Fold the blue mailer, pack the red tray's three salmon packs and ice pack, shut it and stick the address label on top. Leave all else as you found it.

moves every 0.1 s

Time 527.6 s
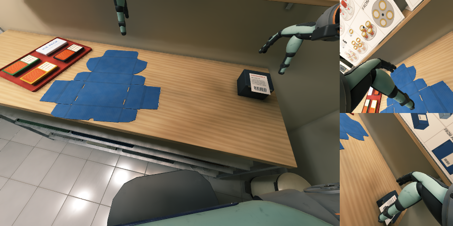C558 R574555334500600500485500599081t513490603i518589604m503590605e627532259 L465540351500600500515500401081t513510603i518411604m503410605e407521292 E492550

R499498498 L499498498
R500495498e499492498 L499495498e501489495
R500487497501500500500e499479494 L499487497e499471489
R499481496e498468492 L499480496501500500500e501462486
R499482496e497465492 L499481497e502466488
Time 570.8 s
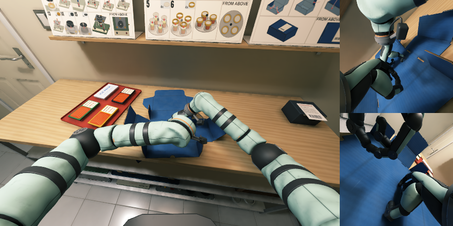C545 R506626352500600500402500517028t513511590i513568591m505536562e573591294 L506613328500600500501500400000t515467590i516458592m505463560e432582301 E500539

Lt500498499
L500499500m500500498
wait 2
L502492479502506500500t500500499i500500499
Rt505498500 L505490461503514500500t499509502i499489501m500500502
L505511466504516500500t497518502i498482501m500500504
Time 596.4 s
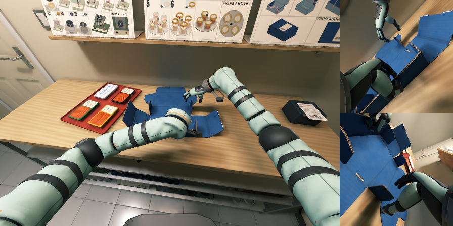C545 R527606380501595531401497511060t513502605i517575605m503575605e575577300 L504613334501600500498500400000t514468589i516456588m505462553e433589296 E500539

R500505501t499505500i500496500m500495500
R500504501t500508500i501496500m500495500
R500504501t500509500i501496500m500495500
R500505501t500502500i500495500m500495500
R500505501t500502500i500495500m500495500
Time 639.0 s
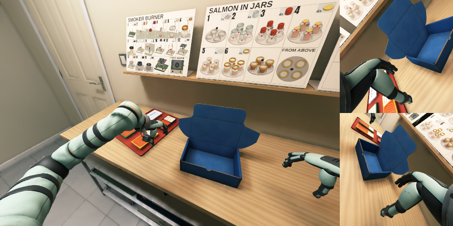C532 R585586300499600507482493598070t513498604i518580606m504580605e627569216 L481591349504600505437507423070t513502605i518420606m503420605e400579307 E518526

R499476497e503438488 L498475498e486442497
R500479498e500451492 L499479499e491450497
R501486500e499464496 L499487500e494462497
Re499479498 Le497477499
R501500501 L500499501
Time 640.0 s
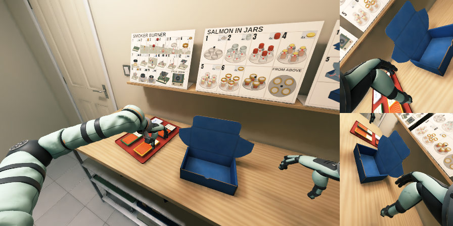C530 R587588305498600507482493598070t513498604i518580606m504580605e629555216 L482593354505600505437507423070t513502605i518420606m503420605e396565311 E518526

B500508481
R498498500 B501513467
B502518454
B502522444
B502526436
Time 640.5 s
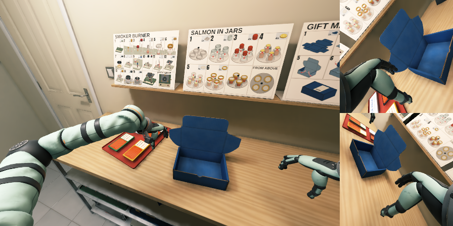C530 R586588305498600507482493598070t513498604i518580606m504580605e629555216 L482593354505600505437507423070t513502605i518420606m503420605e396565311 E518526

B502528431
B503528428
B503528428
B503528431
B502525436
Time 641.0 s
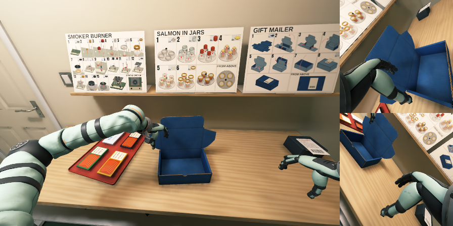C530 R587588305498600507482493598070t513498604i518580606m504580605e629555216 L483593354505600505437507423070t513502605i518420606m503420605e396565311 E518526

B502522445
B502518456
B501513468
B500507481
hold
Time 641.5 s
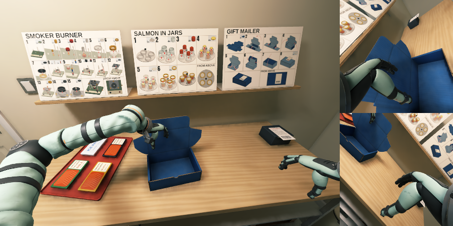C530 R587588305498600507482493598070t513498604i518580606m504580605e630555216 L483594354505600505437507423070t513502605i518420606m503420605e397565310 E518526

hold
hold
hold
hold
E501501
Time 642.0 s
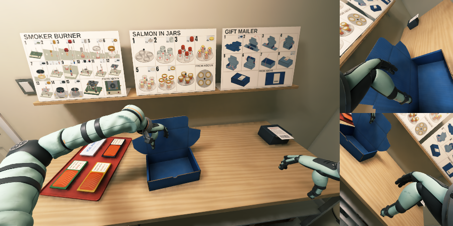C530 R587588305498600507482493598070t513498604i518580606m504580605e629555216 L482593354505600505437507423070t513502605i518420606m503420605e396565311 E518526

E515505
E541514
E570523
E586529
E581527
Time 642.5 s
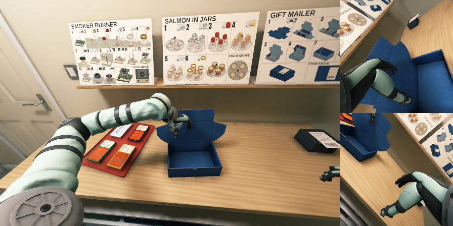C534 R603587282500600507506493600070t513498604i518580606m504580605e622553185 L513592354506600504420507440070t513502605i518420606m503420605e419564333 E532531

E555519
hold
hold
hold
hold
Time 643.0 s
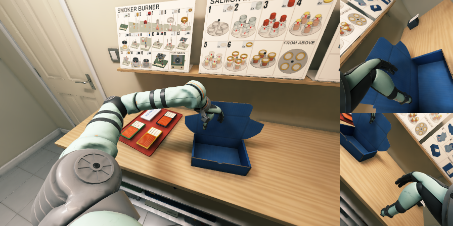C537 R611586261501600507525493597070t513498604i518580606m504580605e612552162 L537591349507600503410507457070t513502605i518420606m503420605e440563346 E543534

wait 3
Lt500503500i500496499m500498500
Lt500512497i500486494m500491497
Lt499521492i500477489m500482493
Lt499523487i500476486m500475488
Lt500518487i500484489
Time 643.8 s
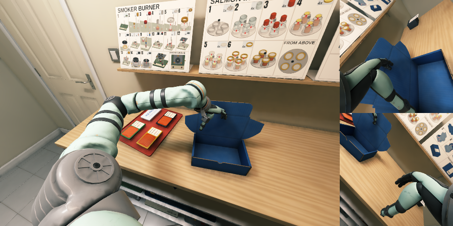C537 R611586261501600507525493597070t513498604i518580606m504580605e612552162 L537591349507600503410507457081t512524596i518395593m503398597e440563347 E543534

Lt501509492i500492494m500487492
hold
Lt500502498
hold
Le505516498
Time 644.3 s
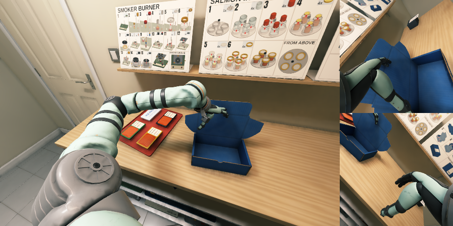C537 R611586261501600507525493597070t513498604i518580606m504580605e612552162 L537591349507600503410507457081t512531589i518390590m503389591e440563347 E543534

Le510534495
Le514542492
Le518543489
Le522542486
Le525541483
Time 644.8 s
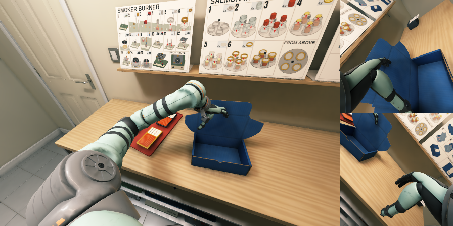C537 R611586261501600507525493597070t513498604i518580606m504580605e612552162 L537591349507600502410507457081t512531589i518390590m503389591e448584341 E543534

Le523533484
hold
hold
hold
L482510492
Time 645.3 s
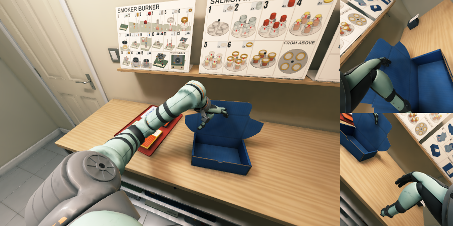C537 R611586261501600507525493597070t513498604i518580606m504580605e612552162 L536591349507600503410507457081t512531589i518390590m503389591e453592338 E543534

L464522486t500497502i500503502m500503502e464520484
L454522492t500492507i500508507m500509507e456521479
L452518502t500489509i500511509m500512509e454515478
L456514509500496500500t500494505i500502501m500501500e460510478
L463511512499491500500t500504497i500503502m500501501e468507480
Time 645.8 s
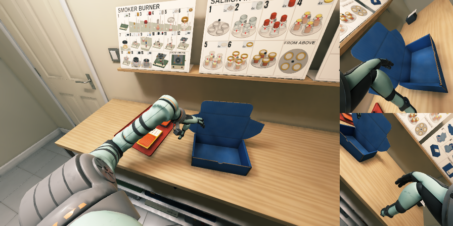C537 R611585261501600507525493597070t513498604i518580606m504580605e612552162 L513602349508600503412508453081t513522597i518398596m503397597e431601326 E543534

L472507511499487499500t500502498i500503502m500503502e478506484
L480505509499483498500
L483504508499481498500t500497502i500503502
L483504508500482498500t500497502
L483504509500482498500t500496502
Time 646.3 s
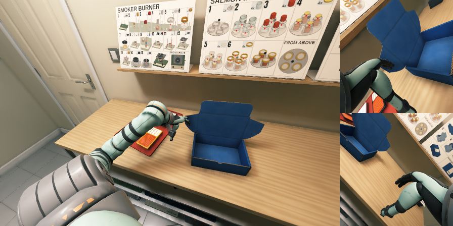C537 R611585261501600507525493597070t513498604i518580606m504580605e612552163 L502605354511599504432510427081t512522597i518402599m503401600e422604319 E543534

L483503510499481497500t500495503i500503502m500502501e496507489
L484503510499481497500t501489505i500509504m500505502e499508490
L485503510500482498500t500499501i500500499m500499500
L485504511500482498500t500502499i500497498m500498499
L485504511499482498500
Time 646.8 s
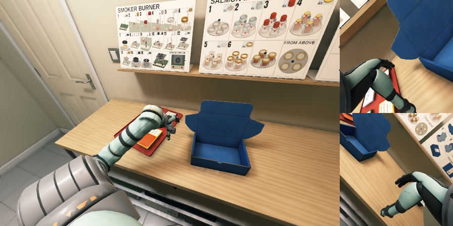C537 R611585261501600507525493597070t513498604i518580606m504580605e612552163 L494608360514599507462512408081t513518599i518403599m503402600e420607314 E543534

L485503511499482498500
L485503512500481498500
L485503512500481498500
L486503512500482498500
L486504512500482497500
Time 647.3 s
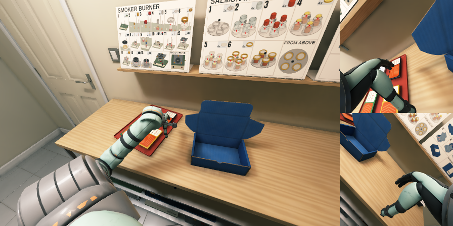C537 R611585261501600507525493597070t513498604i518580606m504580605e612552163 L486611368516598511497511401081t513519598i518402599m503401600e422610311 E543534

L486504512499481497500
L487504512499481498500
L487503512500482498500
L486504512500482498500
L486504512499482498500
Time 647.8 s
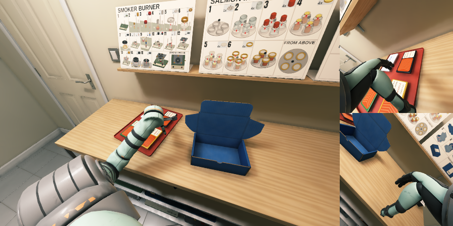C537 R611585261501600507525493597070t513498604i518580606m504580605e612552163 L478613375517598515533509406081t513519598i518402599m503401600e428614310 E543534

L486504511499482498500
L485505510500481498500
L485505509500481498500
L484505508499482498500
L483505505499482498500
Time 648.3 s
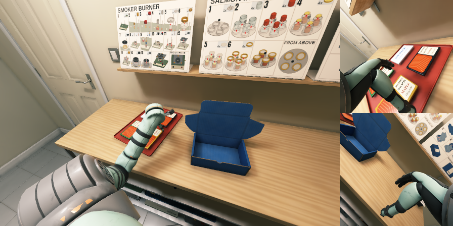C537 R611585261501600507525493597070t513498604i518580606m504580605e612552163 L470617380515597518564504423081t513519598i518402599m503401600e437618308 E543534

L483506501500481498500e512506494
L483506496500481498500
L483506491500482498500
L483510485499485498500
L483512481499489499500
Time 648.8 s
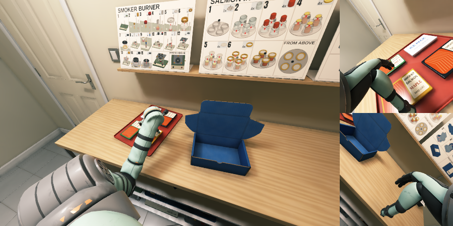C537 R611586261501600507525493597070t513498604i518580606m504580605e612552163 L461622376513597522585500447081t513519598i518402599m503401600e444622302 E543534

L489507486500494500500
L496502495500498500500
hold
hold
hold
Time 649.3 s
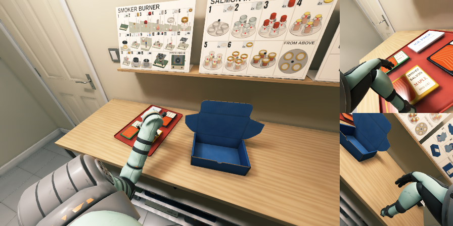C537 R611586261501600507525493597070t513498604i518580606m504580605e612552163 L459624374513597522587500450081t513519598i518402599m503401600e444624298 E543534

hold
hold
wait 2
L501498500
L501498501500499500500
hold
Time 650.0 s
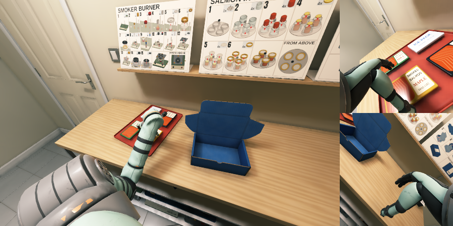C537 R611586261501600507525493597070t513498604i518580606m504580605e612552163 L460623374513597522587500451081t513519598i518402599m503401600e445624299 E543534

hold
hold
L499499499
L499499498500501499500
Le494499500
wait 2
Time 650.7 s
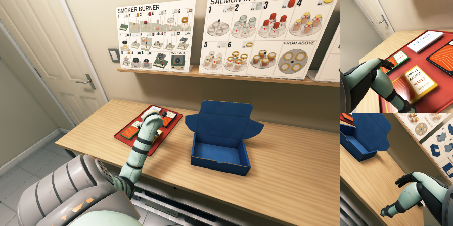C537 R611586261501600507525493597070t513498604i518580606m504580605e612552163 L460624374513597522587500450081t513519598i518402599m503401600e444624299 E543534

hold
hold
L500499500501499501500
hold
L499499500500500500500
hold
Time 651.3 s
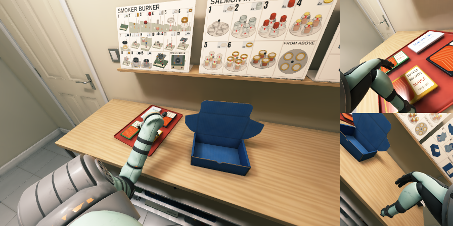C537 R611586261501600507525493597070t513498604i518580606m504580605e612552163 L460624374512597523587500451081t513519598i518402599m503401600e444624299 E543534

hold
L499499499
hold
hold
L499498499
L498498499499500499500
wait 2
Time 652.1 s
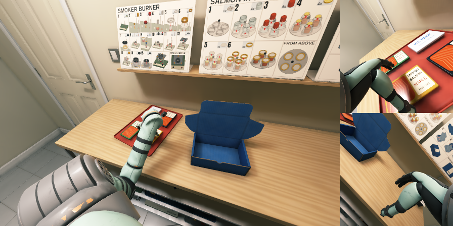C537 R611586261501600507525493597070t513498604i518580606m504580605e612552163 L459624374513597522587499451081t513519598i518402599m503401600e444624299 E543534

hold
L500510501
L500520501501500501500
L499520500
L499516500
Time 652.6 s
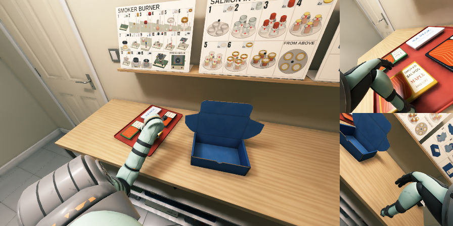C537 R611586261501600507525493597070t513498604i518580606m504580605e612552163 L460629374512597523587501451081t513519598i518402599m503401600e439624297 E543534

L499513500
L499511499e489498499
L499506499
hold
hold
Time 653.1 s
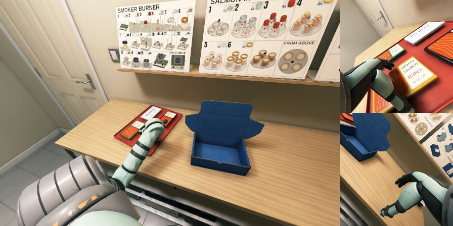C537 R611586261501600507525493597070t513498604i518580606m504580605e612552163 L460636374512597523587501451081t513519598i518402599m503401600e435623296 E543534

Lt500498502i500502502m500502502
Lt500492505i500508505m500508505
Lt500489505i500512506m500512505
Lt500489504i500515504m500513503
Lt500488502i500513502m500511501
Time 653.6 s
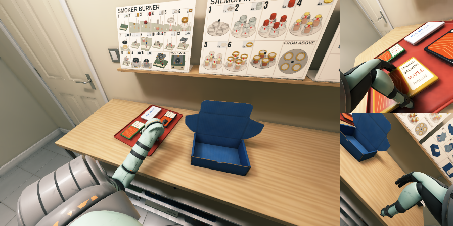C537 R611586261501600507525493597070t513498604i518580606m504580605e612552163 L460636374512597523587500451081t512510603i518415605m503414605e435623296 E543534

Lt500501500i500497499m500511501
Lt500494502i500504502m500502501
Lt501485504i500511503m500503501
L500497500t500476504i500517503m500505501
L500491500i499514502m500506500
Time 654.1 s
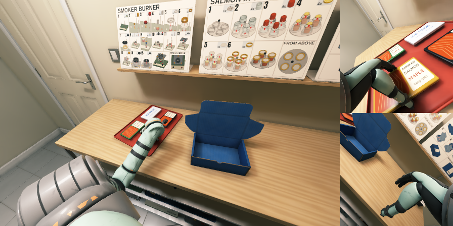C537 R611586261501600507525493597070t513498604i518580606m504580605e612552163 L460635375512597523587500451081t512509604i518415606m503415606e435623297 E543534

L499483500i499515502m500507500
L499472499m500508500
L500465499t501479503
L500475499
hold
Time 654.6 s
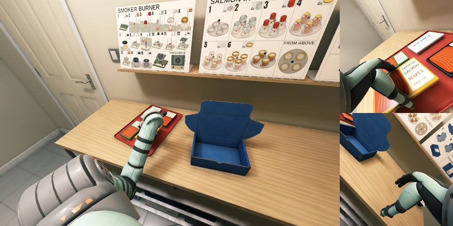C537 R611586261501600507525493597070t513498604i518580606m504580605e612552163 L460623374513597523587500451081t512510603i518416605m503415605e445624299 E543534

hold
hold
L509491510500507500500e496494514
L520485518500513500500e496489524
L526484513500516500500
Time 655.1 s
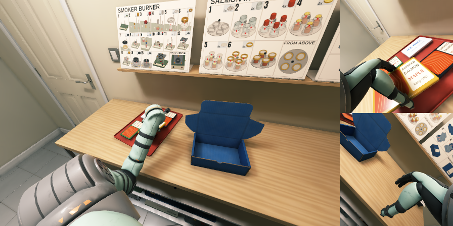C537 R611585261501600507525493597070t513498604i518580606m504580605e612552163 L466619379515597521580501440081t512510603i518416605m503415605e445621305 E543534

L528485503500518500500
L527486491500518499500
L525487482500518499500
L523489477500518500500e500503495
L522491475500518500500
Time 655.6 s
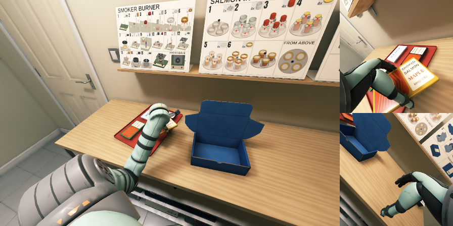C537 R611586261501600507525493597070t513498604i518580606m504580605e612552163 L480613372521597515555501416081t512510603i518416605m503416605e446621306 E543534

L522492475500518499500
L522492476500518499500
L522493476499518500500
L523494476499518500500e504502497
L525494477500518499500
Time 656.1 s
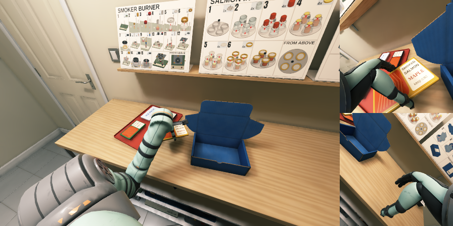C537 R611586261501600507525493597070t513498604i518580606m504580605e612552163 L494610358524597507523501403081t512510603i518416605m503416605e448623302 E543534

L525495478500518499500
L526496480499518500500
L528497481499518500500
L529497482499519499500e502497508
L530498484500518499500
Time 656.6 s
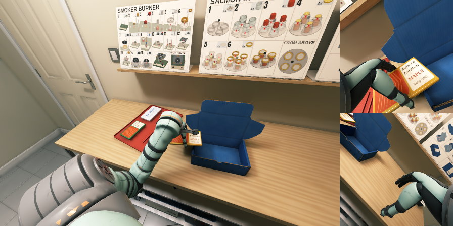C537 R611586261501600507525493597070t513498604i518580606m504580605e612552163 L509609348525597498488500401081t512510603i518416605m503416605e451622304 E543534

L534499485500514499500
L540500485499511499500
L545501487
L548502488
L549504490e530492508
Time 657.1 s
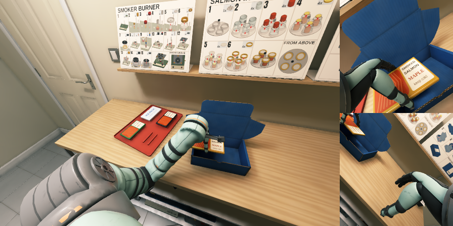C537 R611586261501600507525493597070t513498604i518580606m504580605e612552163 L534610340525597494476500403081t512510603i518416606m503416605e464620307 E543534

L546505492e526490509
L527502495
L508499498500500499500
hold
L498498500
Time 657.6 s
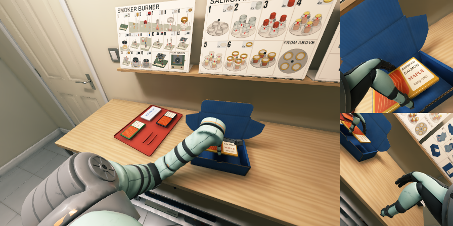C537 R611585261501600507525493597070t513498604i518580606m504580605e612552163 L544612339525597494476500403081t512510603i518416606m503416605e471618309 E543534

hold
hold
L503515505500501500500
L505531509500502500500
L503537508
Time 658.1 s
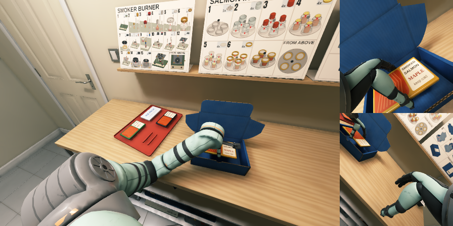C537 R611586261501600507525493597070t513498604i518580606m504580605e612552163 L546621341524597493474500403081t512510603i518416605m503416605e466617311 E543534

L500536504e479500505
L499531501e483500503
L499524500
L499518500
L499513500t500483503i500511501m501505500
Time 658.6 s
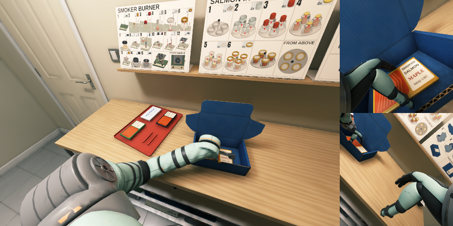C537 R611586261501600507525493597070t513498604i518580606m504580605e612552163 L546636342525597493474500403081t512510603i518416605m503416605e459618312 E543534

Lt500495501i500504501m500502500
Lt500501500i500499500m500499500
L499501500t500501500i500499500m500499501
Lt500501500i500499500m500498501
Lt500502500i500498500m500497501
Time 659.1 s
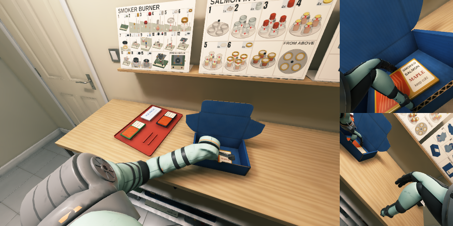C537 R611586262501600507525493597070t513498604i518580606m504580605e612552163 L546636342525597494474501403081t512512603i518414605m504415605e459618312 E543534

Lt500504498i500495498m499493499
Li500494497m499490497
Lm499489497
Lm500492498
Li500496498m500495499
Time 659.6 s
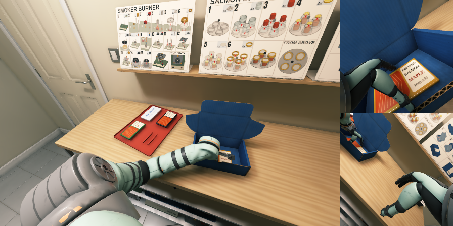C537 R611586261501600507525493597070t513498604i518580606m504580605e612552163 L546637342525597494474500403081t512516601i518411604m503403602e458618312 E543534

hold
Lt501499500m500499500
Lt501499500m500504501
Lt500499500m500505501
Lm500504501
Lm500503501
Lm500503501
Lm500503501
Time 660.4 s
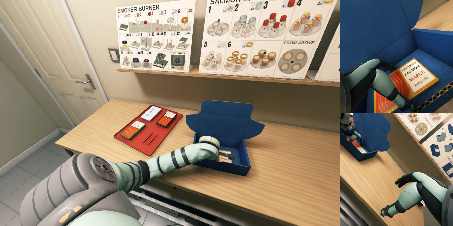C537 R611586261501600507525493597070t513498604i518580606m504580605e612552163 L546637342525597493474500403081t513514601i518411604m503405603e458618312 E543534

L498496500m500503501
L494478500m500503501
L488458500t500502499i500494497m500499499e506498503
L478453502t500506497i500488494m500494496e502498504
L470457506
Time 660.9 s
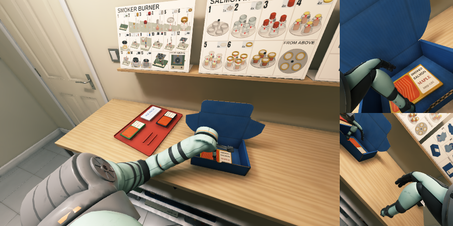C537 R611586261501600507525493597070t513498604i518580606m504580605e612552163 L541623342525596493474500403081t513516600i517407603m504406602e459617312 E543534

L463464511
L459470516500499500500
L458477518500493500500m500499500
L460482519500487501500e492500500
L463487520500484501500
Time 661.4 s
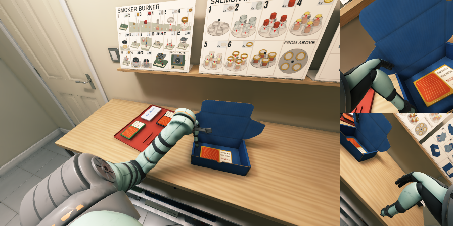C537 R611585261501600507525493597070t513498604i518580606m504580605e612552163 L520608351527596496484500401081t513520598i517402600m504402600e454617313 E543534

L466491521500482501500
L467494522500481501500
L468496524501481501500i501497497
L470498525501481501500i501497497e496498503
L471499527500481501500i500497498e495496506
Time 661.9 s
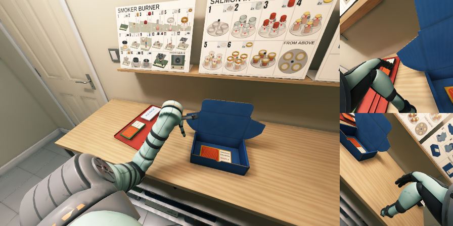C537 R611586261501600507525493597070t513498604i518580606m504580605e612552163 L503605364526596505518500402081t513520598i518402600m504401600e452618312 E543534

L472501529500481500500
L474503529501481500500
L477504531501481501500
L480505532501482501500e494491514
L482507533501482500500e493489515
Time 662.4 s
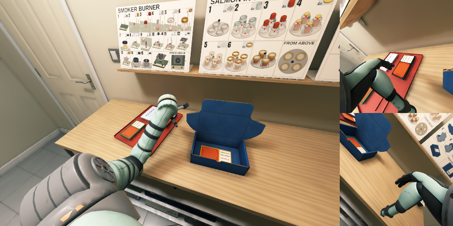C537 R611586261501600507525493597070t513498604i518580606m504580605e612552163 L491608379523597512548500412081t513520598i517402600m504401600e450614317 E543534

L484509534501481500500e498488515
L487510535501481500500e502486516
L489511535501481500500e505485517
L492513534501481500500e509484518
L496515534501482500500e512482519
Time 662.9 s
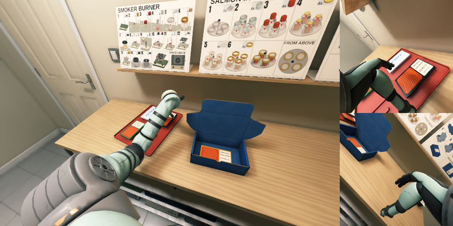C537 R611586261501600507525493597070t513498604i518580606m504580605e612552162 L484615400516597520578500437081t513520598i517402600m504401600e452607326 E543534

L500519535501486500500
L501522532501490500500
L500514519
hold
hold
